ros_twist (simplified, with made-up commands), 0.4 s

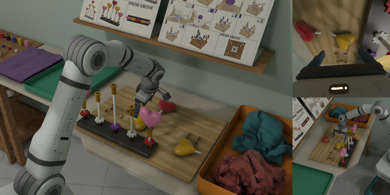R 598 176 897, 4 31 -95, -94 -32 -14, 110. Base. Camera -91 -639 1685, 54 62 -57, 77 -64 2

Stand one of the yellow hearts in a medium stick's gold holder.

twist: {linear: {x: -0.021, y: 0.001, z: -0.113}, angular: {x: 0.06, y: 0.35, z: 0.21}}
gripper: {position: 0.110}
cmd_vel: {linear: {x: 0.000, y: 0.000}, angular: {z: 0.000}}
